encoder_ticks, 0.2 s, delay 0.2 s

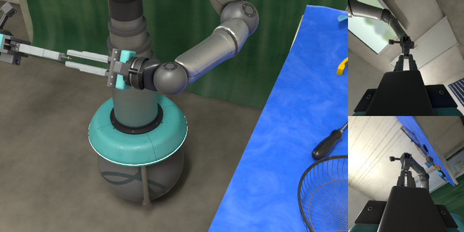R joints 44 39 -55 91 -36 50 -129, 418 43 210, 0 100 0, -75 -1 -66, 6. L joints 33 48 -36 87 144 -68 147, 417 81 210, 2 -100 -1, 59 2 -81, 13. Torso joints 187. Camera 1119 605 823, -68 -28 -68, -36 93 -2
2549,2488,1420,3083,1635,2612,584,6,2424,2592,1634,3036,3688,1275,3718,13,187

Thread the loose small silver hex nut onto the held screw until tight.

2550,2488,1419,3082,1637,2612,586,0,2424,2592,1634,3036,3688,1275,3718,0,187
